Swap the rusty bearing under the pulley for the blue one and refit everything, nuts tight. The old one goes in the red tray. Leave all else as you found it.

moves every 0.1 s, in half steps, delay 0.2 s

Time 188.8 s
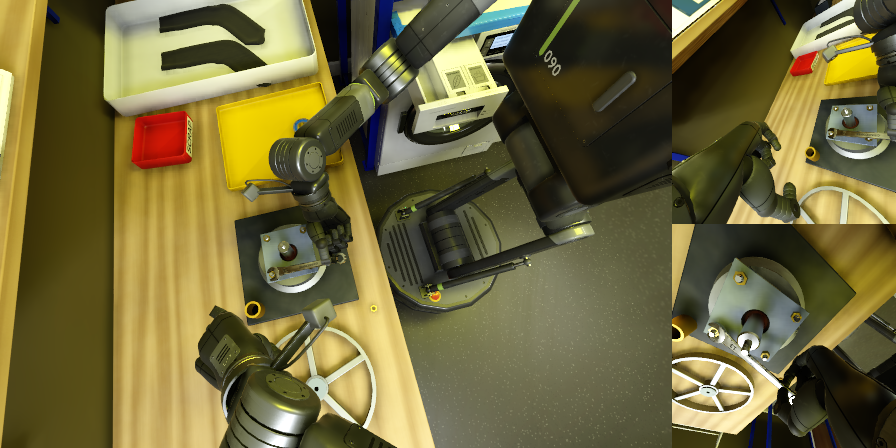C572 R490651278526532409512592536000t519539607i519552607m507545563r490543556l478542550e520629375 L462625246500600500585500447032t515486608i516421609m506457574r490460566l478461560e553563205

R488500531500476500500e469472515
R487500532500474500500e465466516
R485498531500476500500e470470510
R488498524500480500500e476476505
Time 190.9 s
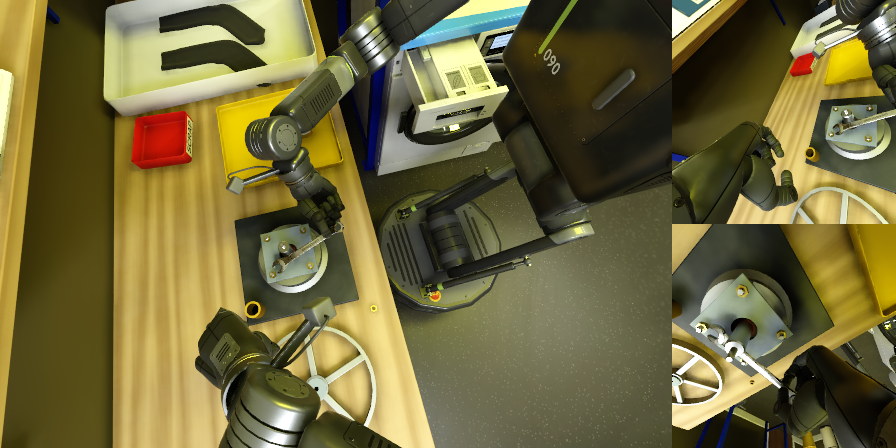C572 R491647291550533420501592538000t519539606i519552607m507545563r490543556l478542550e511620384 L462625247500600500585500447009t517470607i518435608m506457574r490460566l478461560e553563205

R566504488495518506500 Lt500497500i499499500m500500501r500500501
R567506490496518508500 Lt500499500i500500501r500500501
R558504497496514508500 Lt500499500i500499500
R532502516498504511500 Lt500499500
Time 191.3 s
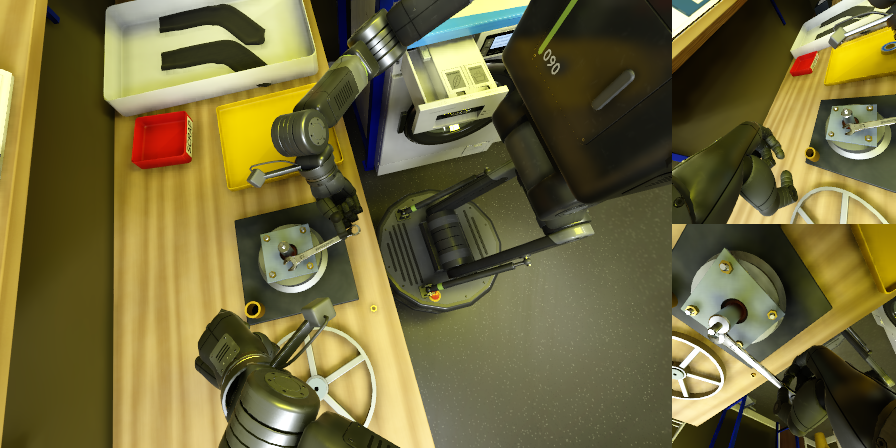C572 R500647289541532415502593536000t519539606i519552607m507545563r490543556l478542550e516625388 L462625247500600500585500447009t517471606i518437607m507457574r490460566l479461560e553563205

R505500536501492514500
R476494555505480516500
R460492567509472518500
R447490579510466520500
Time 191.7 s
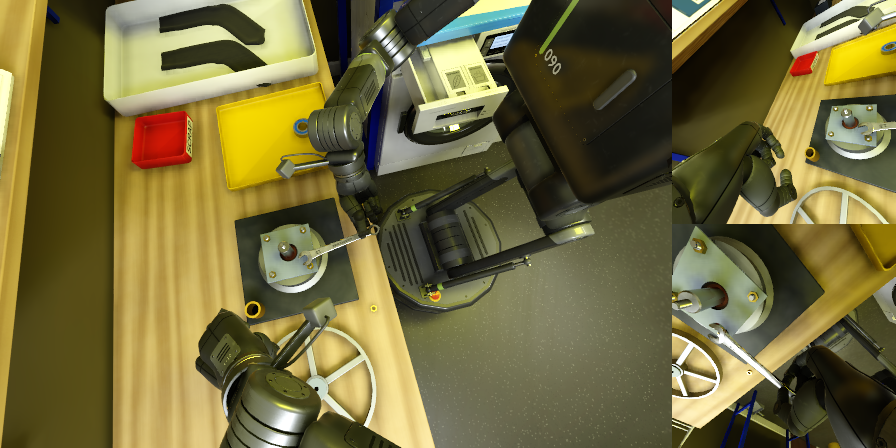C572 R507648291535534413496594535000t519539606i519552607m507545563r490543556l478542550e520628394 L462624246500600500585500447008t517470606i518437607m507457575r490460567l479461560e553563205

R439490590512460523500
R434490596512458526500
R433490597512458526500
R433488594512458526500t504524483i506477478e475446546
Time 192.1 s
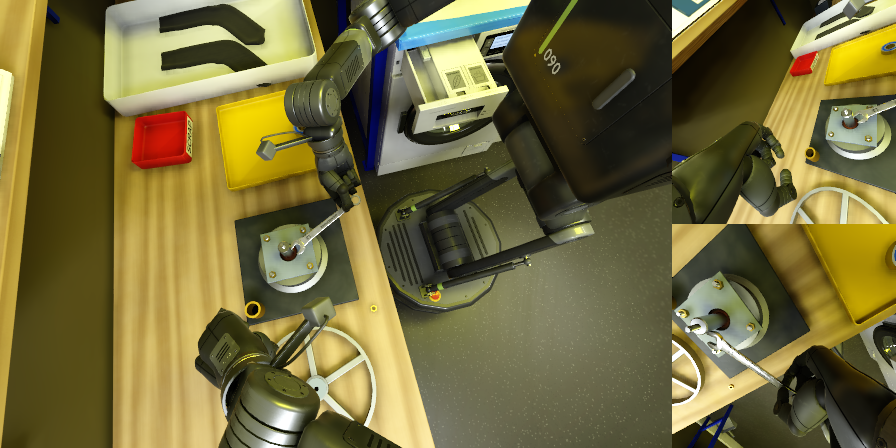C572 R497647306548545425475589538000t518539607i519552607m507545563r490543556l478542550e515621402 L462625247500600500585500447008t517469606i518437607m507457575r490460567l479461560e553563205

R432488593514458529500
R433488592515458531500
R434488589517458533500 L504498502
R431486586518458534500 L506502508500496500500
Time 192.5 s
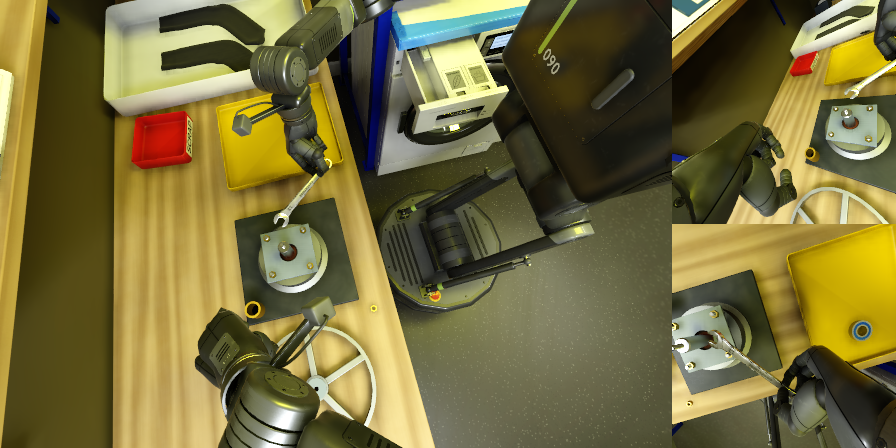C572 R484646326557561445449579534000t519539606i519552607m507545563r490543556l478542550e509610411 L462625247500600500585500447008t517469606i518437607m507457575r490460567l479461560e553563205

R429486582520458537500 L510508517501490502500
R427486579519458539500 L517516533500482503500
R428490574519460539500 L524524542500474503500
R429498572516460535500 L529530556501468504500
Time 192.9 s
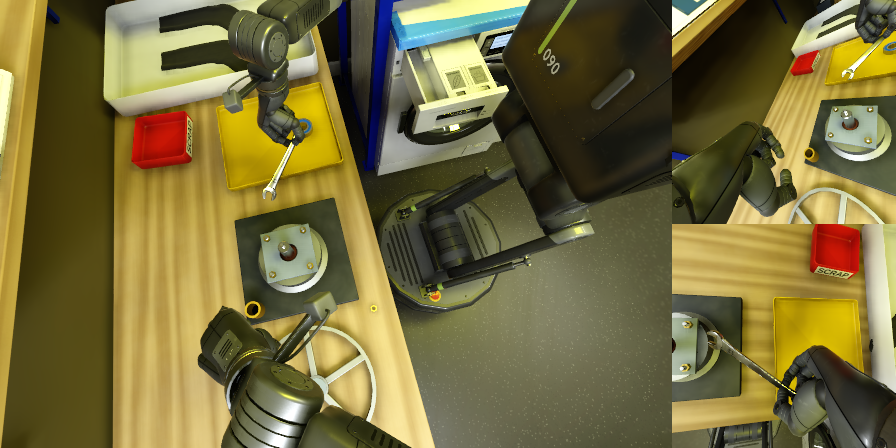C572 R471644342555577467427563525000t519539606i519552607m507545563r490543556l478542550e508602418 L463625247500600500586500449008t517469606i518437607m507457575r490460567l479461560e554563205

R431506571511460532500 L532534561501466504500
R431520571506460525500 L533536565501464504500
R431534568501462519500e512490523 L533536565502462506500
R435546563497464510500 L531534562502464506500
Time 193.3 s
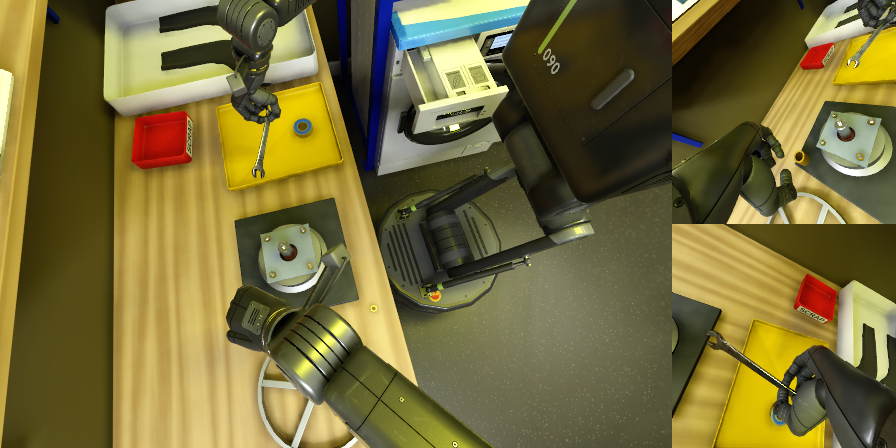C572 R454645360538592493408538505000t519539606i519552607m507545563r490543556l478542550e509597424 L468632258497600500595503468008t517469606i518437607m507457575r490460567l479461560e553562205

R438552558494466505500 L528534559502466506500
R449554548494472502500 L525536551502468503500
R460552540494478502500 L522538543502472503500
R473556525496484501500 L518546531500480503500e475536526
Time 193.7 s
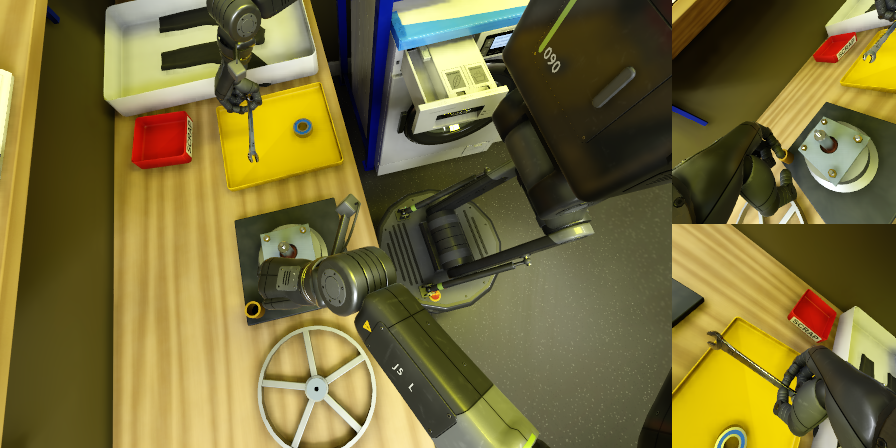C572 R440653373531595501407531481000t519539606i519552607m507545563r490543556l478542550e510596426 L474639270494600499599506492008t517469606i518437607m507457575r490460567l479461560e548570208

R485564516497490500500 L515554524500486503500e477536527
R494568505498494501500 L510548513501492502500
R500564500 L505536504
R503548498 L503518500
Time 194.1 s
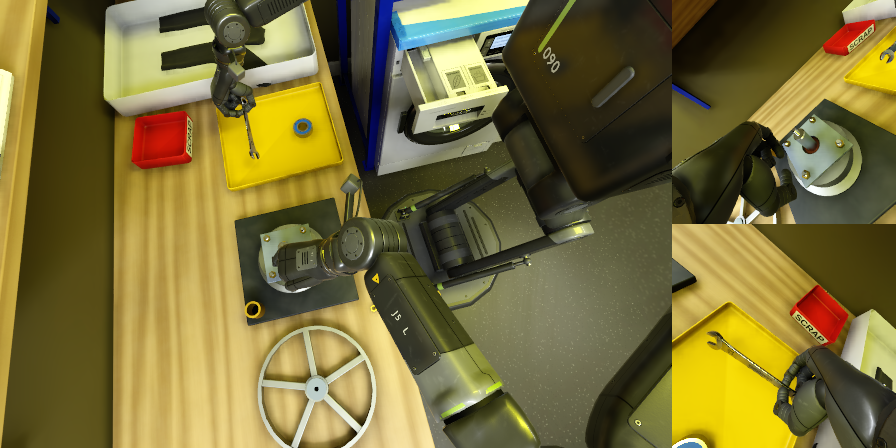C572 R433665380531595502410530469000t519539606i519552607m507545563r490543556l478542550e509600422 L477648278492600499599508507008t517469606i518437607m507457575r490460567l479461560e543578214

R504532499 L503510498500500500500
R502516499
R502506499
hold
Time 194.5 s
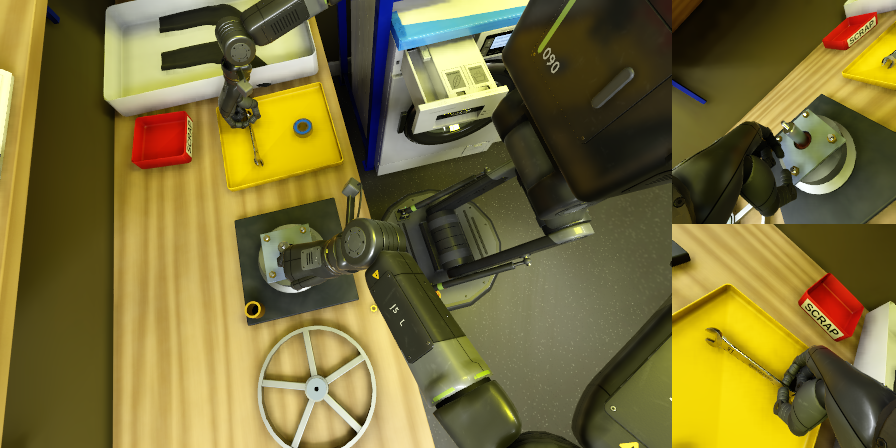C572 R433676380531595502410530468000t519539606i519552607m507545563r490543556l478542550e509604418 L477654279492600499599508508008t517469606i518437607m507457575r490460567l479461560e543581215

L502498499
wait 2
Rt501513493i503487490
Rt500500501i500499500
Rt500499500i500501500
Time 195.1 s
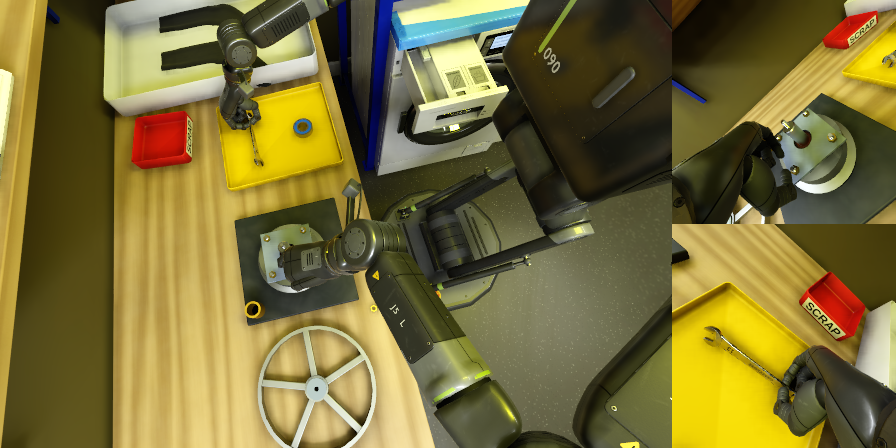C572 R433677380530595502410529468000t519539606i519552607m507545563r490543556l478542550e509605418 L477654278492600499599508509008t517469606i518437607m507457575r490460567l479461560e543581215

Rt500499499i500501500
Rt500499499i500502500
Rt500498500i499503500
Rt500492500i498513500m500499504r500498503l501498503
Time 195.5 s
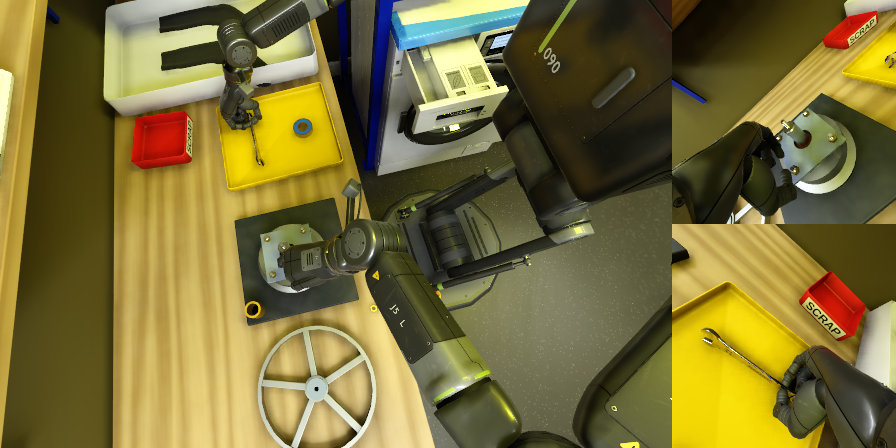C572 R433677380530595502410529468000t518536607i519553607m507545563r490543556l478542550e509605418 L477654278492600499599508509008t517469606i518437607m507457575r490460567l479461560e543581215

Rt499486500i498518500r500499503l500499503
Rt499491500i498518501m500499507r500498507l501498505
Rt499498500i498514502m500499507r500499505l500499503
Rr500500504l501498503
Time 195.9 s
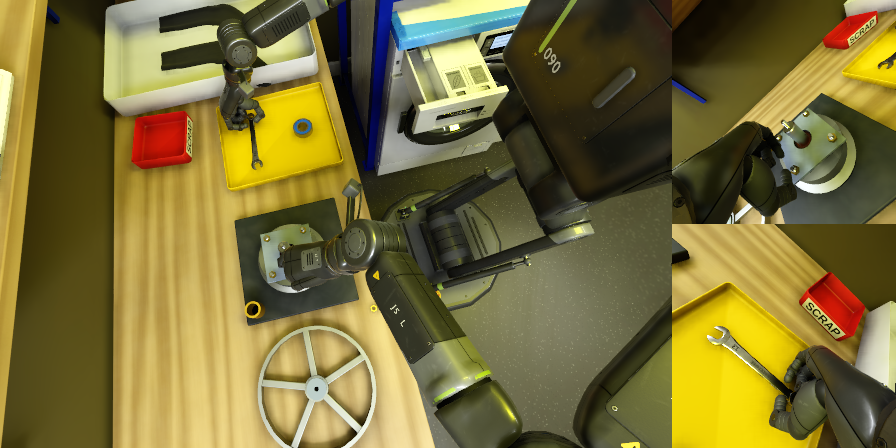C572 R433677380530595502410529468015t518525607i518565605m507544567r490542559l478541553e509605418 L477654278492600499599508509008t517469606i518437607m507457575r490460567l479461560e543581215

Rm500500503r500500502l501499503
R503504500i499504502r500500502
Ri499503503
Ri499502503r500499501l500500501
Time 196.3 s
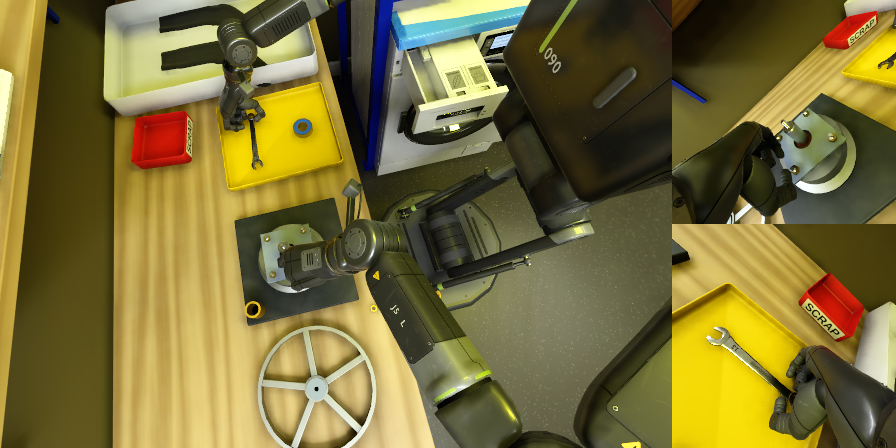C572 R433677380529596502410528468017t517526607i517572606m507543573r490541564l479538558e509605418 L477654278492600499599508509008t517469606i518437607m507457575r490460567l479461560e543581215

Ri499501503
Ri500500503l500501501
R506504501
R506502501i500500502
hold
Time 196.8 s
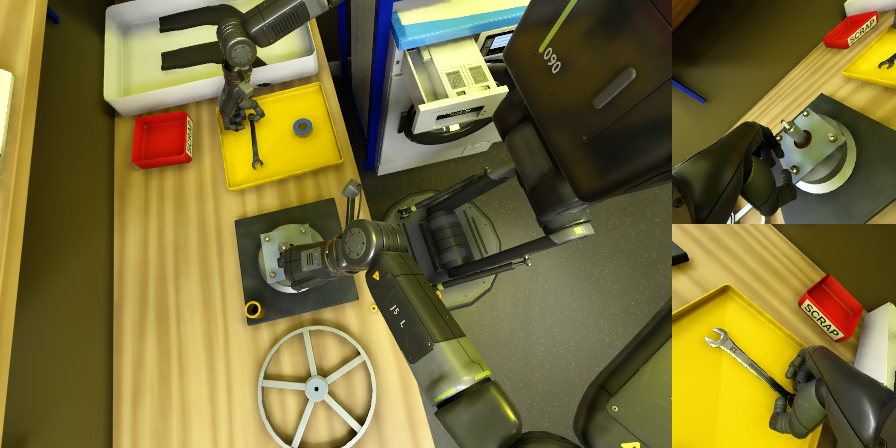C572 R432676380529596502410528468016t517526607i517570608m507544574r490540566l479539559e509605418 L477654278492600499599508509008t517469606i518437607m507457575r490460567l479461560e543581215

R504498499i500499501
R499490498
R496474498i500499500
R496456498i500499499
R499448498
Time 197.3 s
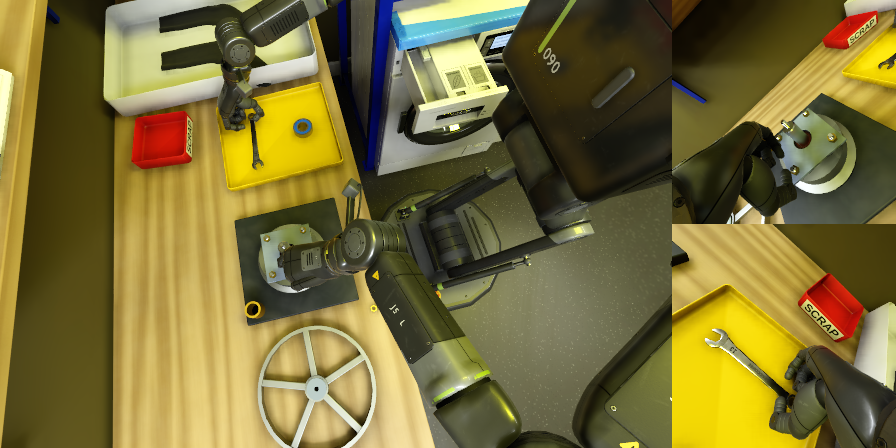C572 R432676380530595502410529468016t517526607i517569609m507544574r490540566l479539560e509604418 L477654278492600499599508509008t517469606i518437607m507457575r490460567l479461560e543581215

R502454499i500499499
R503468498
R502482499
R502492499
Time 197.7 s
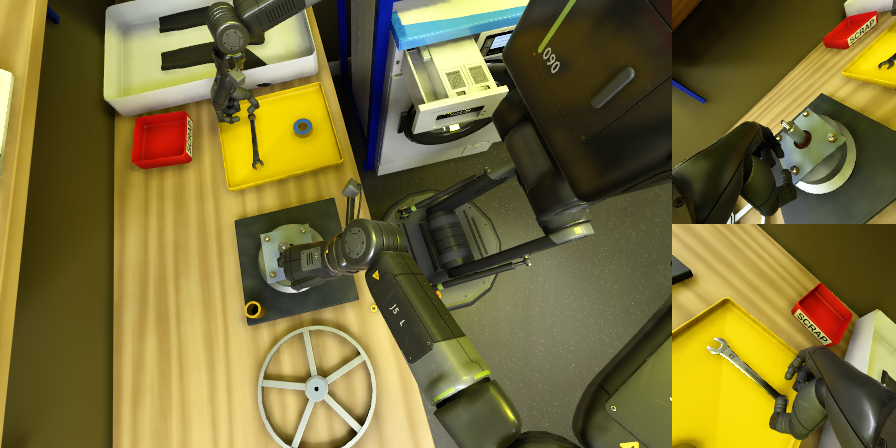C572 R432667379530595502410529468015t517526607i517568608m507544574r490540566l479539560e508601420 L477654278492600499599508509008t517469606i518437607m507457575r490460567l479461560e543581215

hold
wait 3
R504498495
hold
hold
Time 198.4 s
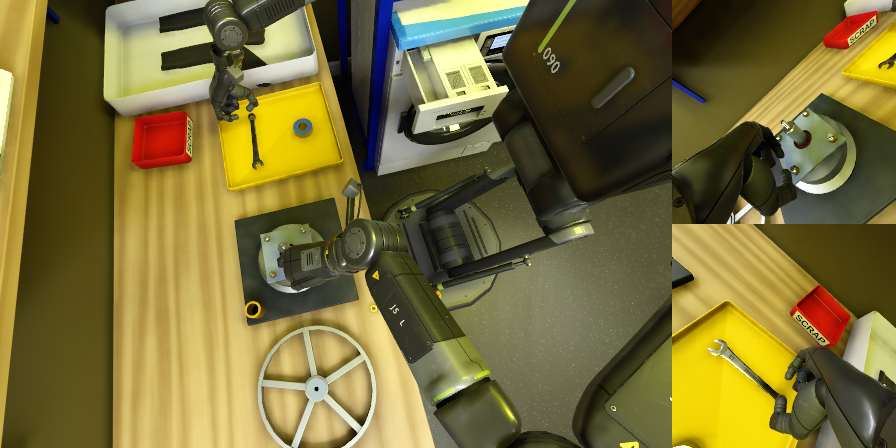C572 R432666379530595502410529468015t517526607i517568608m507544574r490540566l479539560e508601420 L477654278492600499599508509008t517469606i518437607m507457575r490460567l479461560e543581215

hold
R503482500t500503500i500497500
R503466498t500503499i500497499
R505448486498498501500t501511495i502489495m500500498r500501498l500500498
R508446474500494503500t500503500i500497500m500500501r500501500l500499500e494478509
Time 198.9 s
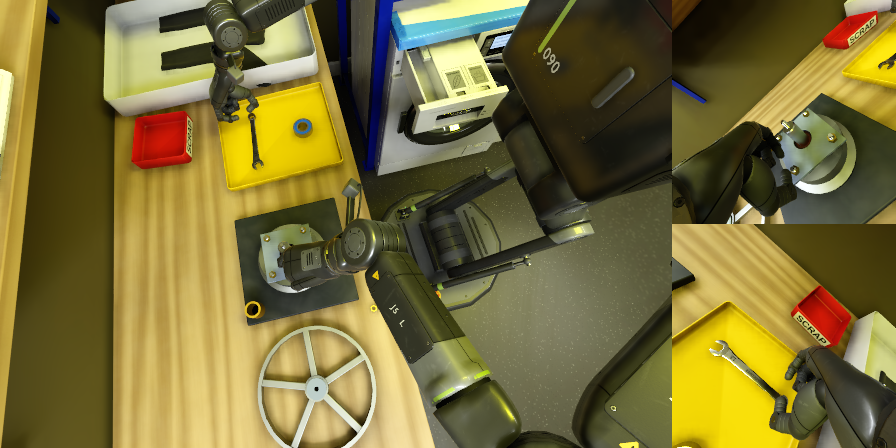C572 R432665379530595502410530468014t517526607i517567608m507544574r490540566l479539560e508600420 L477654278492600499599508509008t517469606i518437607m507457575r490460567l479461560e543581215

R512452459498488504500t501506498i501493498m499500500r500500499l500500499
R517468445496484505500t500496502i499503502m500500501r500500501l500500501
R522484426493480508500t500497501m500500501
R524492415493476510500
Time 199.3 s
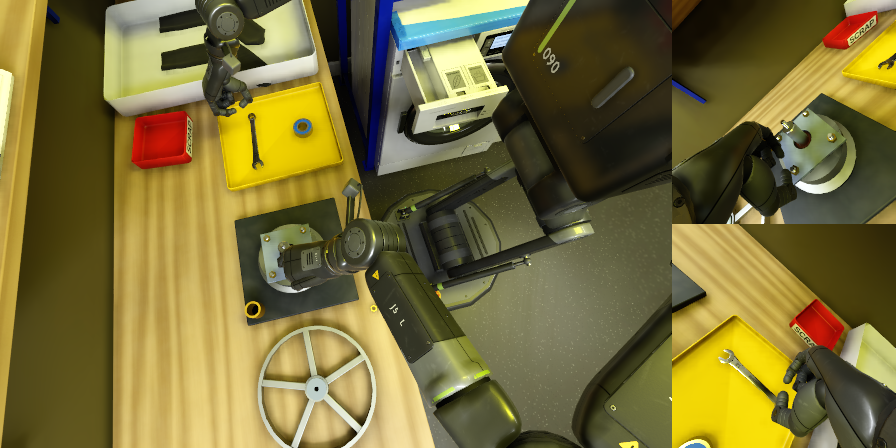C572 R433656375529596503411528464003t518534605i518560606m506543574r490541565l479539559e508597422 L477654278492600499599508509008t517469606i518437607m507457575r490460567l479461560e543581215

R527498405494472512500
R530498396494470512500
R533498391492470513500
R531498390491468512500
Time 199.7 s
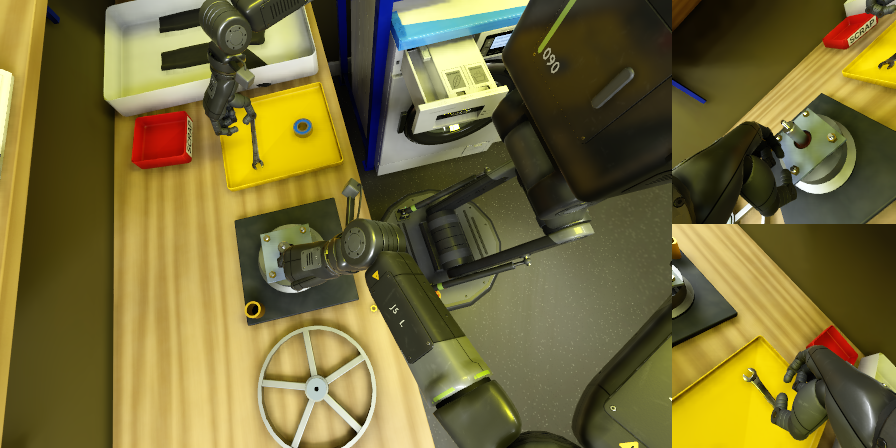C572 R436654361523597503415521451008t518531606i518563607m506543574r490541566l479539559e507599419 L477654278492600499599508509008t517469606i518437607m507457575r490460567l479461560e543581215

R532498392491468512500e486512458
R530498393492468513500
R532496392492470513500
R532498392491470512500
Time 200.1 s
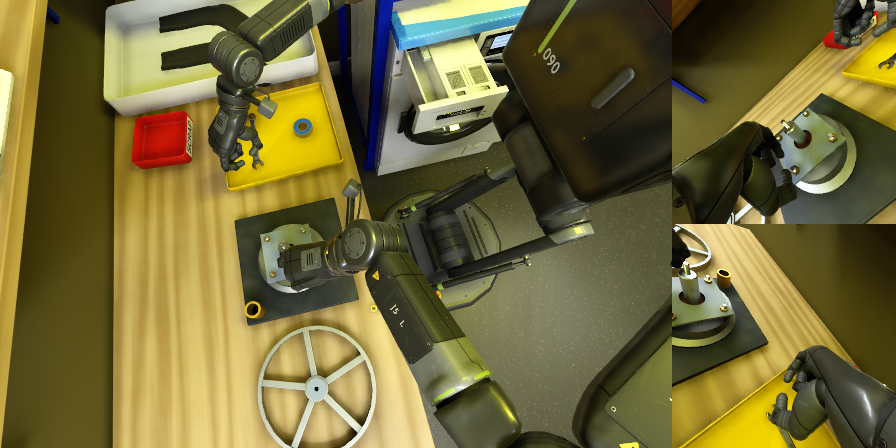C572 R442654339514599502427512433008t518531606i518563607m506543574r490541566l479539559e505603411 L477654278492600499599508509008t517469606i518437607m507457575r490460567l479461560e543581215

R532498392491470512500
R530498393492468513500
R529498401492470513500
R524498415493474510500
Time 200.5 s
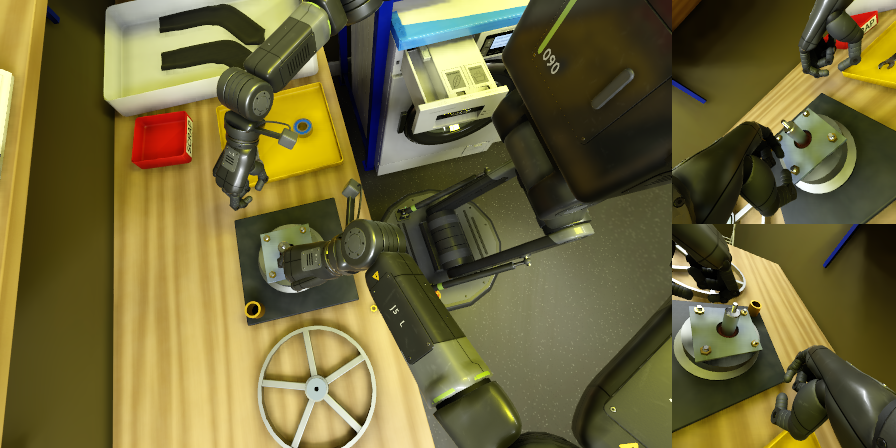C572 R447654318506600498442502419008t518531606i518563607m506543574r490541566l479539559e503606400 L477654278492600499599508509008t517469606i518437607m507457575r490460567l479461560e543581215

R518498437493482508500
R512498459496488505500
R507498480498494504500
hold
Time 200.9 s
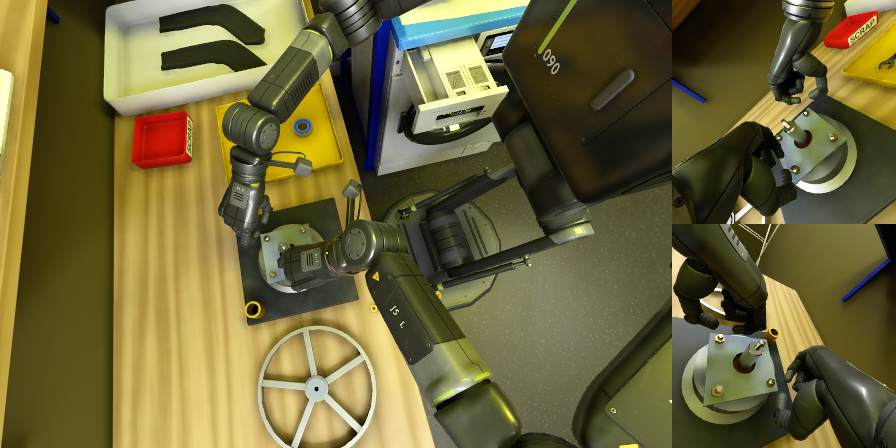C572 R452654298499600494459494409008t518531606i518563607m506543574r490541566l479539559e502607389 L477654278492600499599508509008t517469606i518437607m507457575r490460567l479461560e543581215

R503498500
hold
hold
hold
hold
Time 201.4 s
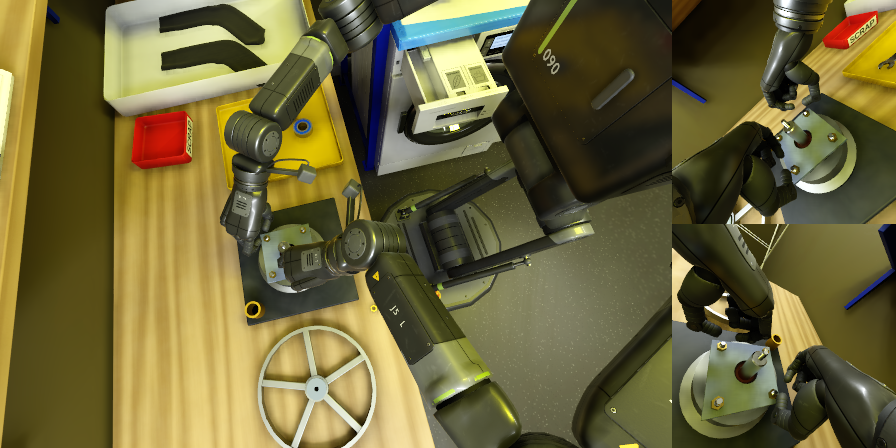C572 R453654294497600493463492407008t518531606i518563607m506543574r490541566l479539559e502608387 L477654278492600499599508509008t517469606i518437607m507457575r490460567l479461560e543581215

hold
R501498504 L501498504
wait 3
R503510500 L503510500
R503522500 L501524502
R504530502 L501532502
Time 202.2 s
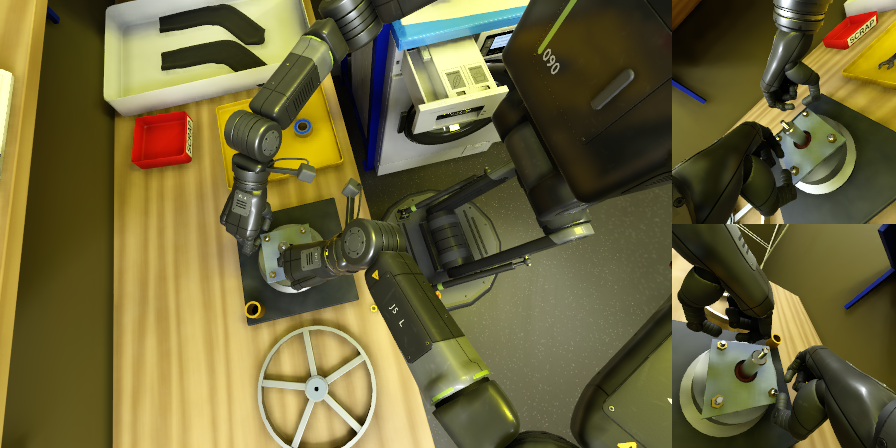C572 R453654294497600493463492407008t518531606i518563607m506543574r490541566l479539559e502608388 L477654279492600499599508509008t517469606i518437607m507457575r490460567l479461560e542582215

R503528500 L499528498
R512516486e502502489 L491518484
R515504474 L483506477
R486498485 L479498505e485496514
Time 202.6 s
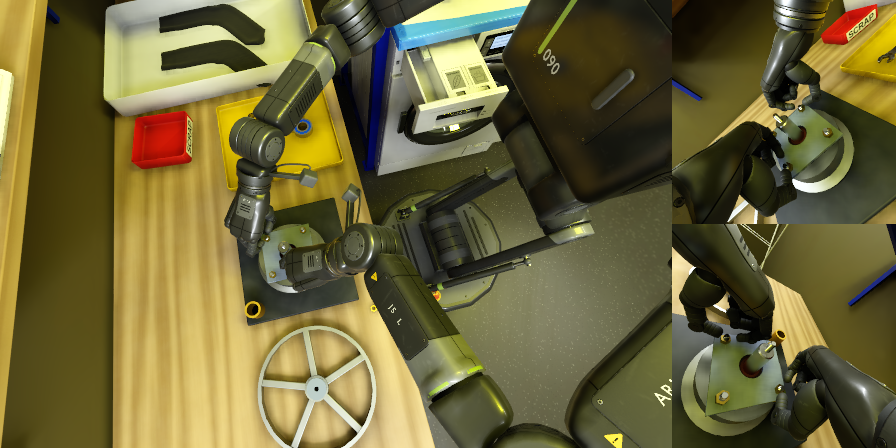C572 R453660294497600493463492408008t518531606i518563607m506543574r490541566l479539559e503610387 L477660278492600499599508509008t517469606i518437607m507457575r490460567l479461560e543585216

R455498506t500501500 L483496540e468502534
R460500537 L505498546t500496498
R486502552t494502499 L529498529t504496498
R521504542 L535502479t502498499
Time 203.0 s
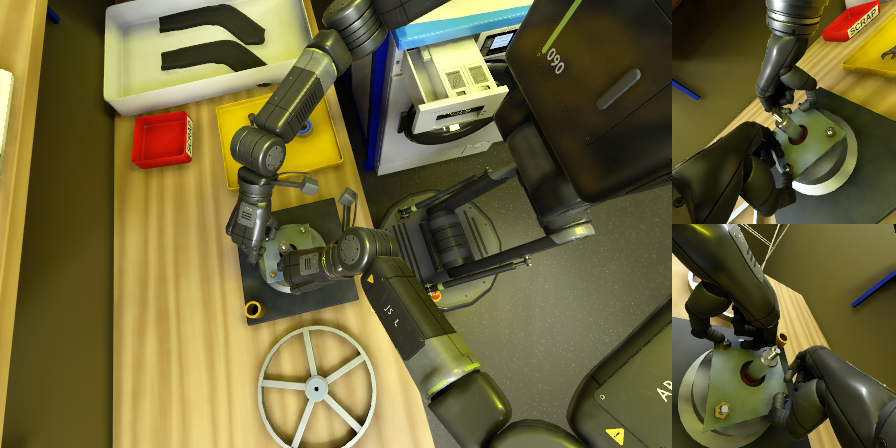C572 R453660291498600493463493407010t524528607i518563607m506543574r490541566l479539559e502609383 L476661279492600499599508509010t514472608i518437607m507457575r490460567l479461560e541585218

R556500498t497501499 L522498449t501500500
R544494465 L493496450e518482477
R523498443 L468496467
R495498449i501497499 L465494521i500501500
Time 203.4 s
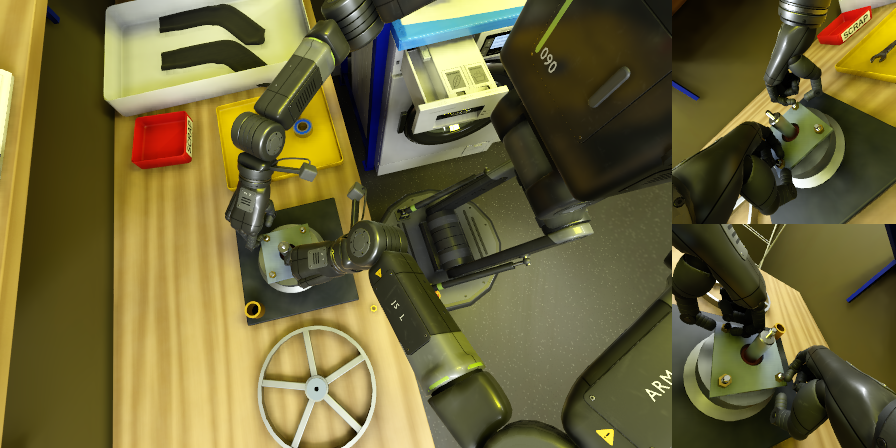C572 R452661299496600493462492408009t518530606i517566609m506543574r490541566l479539559e503610391 L479661280492600500599508507007t518468606i518435608m507457575r490460567l479461560e544586215

R474494475 L481496551
R463494527 L512496553
R491496544t498505498 L535496537
R534502532t499504498 L533498488t505498498e522494476
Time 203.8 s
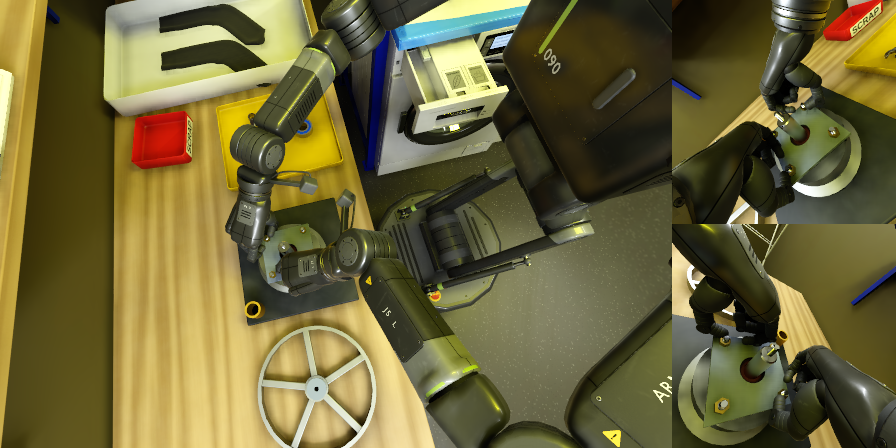C572 R453661292498600494462493408011t519527608i518563608m506543574r490541566l479539559e502609384 L475661277492600499599508509009t514470607i518437608m507457575r490460567l479461560e541585218

R557498500t500501500i500501500 L522500449t501500500e534484462
R544496462 L490496450
R523500441i501497498 L469498471
R495498446i501497498 L465494521t499500500
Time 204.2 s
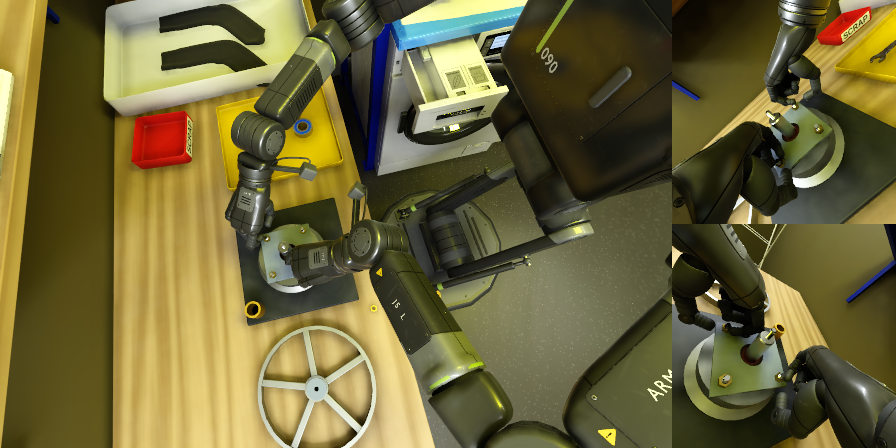C572 R452660299496600493462492408008t518531606i517565609m506543574r490541566l479539559e504610391 L479660281492600500599508508008t518469606i518435608m507457575r490460567l479461560e543585215

R479494471 L482494550
R466494528i500500501 L514496552e473508530
R492498543t498505497 L533496535
R533502531e506506545 L534500485t504498499
